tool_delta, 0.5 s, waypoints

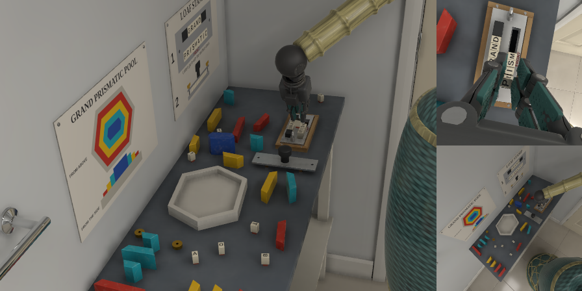R 201 842 1537, 16 90 40, 92 1 -39, 17. Base. Camera 1791, -3 52 85, 100 5 0

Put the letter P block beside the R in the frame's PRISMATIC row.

R484507507503499493495 B500500500
